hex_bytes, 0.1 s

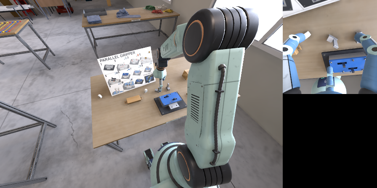R 127 557 502, 0 100 0, 94 0 -33, 124, tips 0 -70 147, 61 35 147, -60 35 147. Base. Camera 658, 0 81 58, 100 0 0

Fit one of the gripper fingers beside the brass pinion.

8008008008008008003C78008158037D97E980482D7E3804800800800
